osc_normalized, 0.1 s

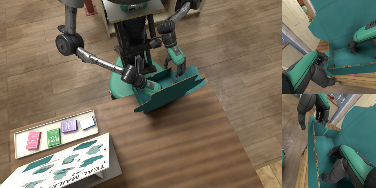R 423 -37 817, 0 1 -100, 49 87 2, 63, tips 15 6 124, 21 84 125, 4 84 125, -13 86 122, -28 88 109. L 349 93 851, 17 -13 -98, -89 -45 -9, 56, tips 15 -11 124, 21 -81 125, 4 -83 125, -13 -81 121, -27 -83 109. Base. Camera 700 -198 1598, -35 12 -93, 32 95 1

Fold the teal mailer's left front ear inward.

[0.000, 0.000, 0.000, 0.000, 0.000, 0.000, -0.24, 0.000, 0.000, 0.000, 0.000, 0.000, 0.000, 0.000, 0.000, 0.000, 0.000, 0.000, 0.000, 0.000, 0.000, 0.000, 0.012, -0.005, 0.004, 0.016, -0.008, -0.066, 0.53, 0.007, -0.083, -0.025, 0.000, 0.042, -0.006, 0.000, 0.027, 0.000, 0.000, 0.009, 0.000, 0.001, 0.007, 0.000, 0.000, 0.000, 0.000]
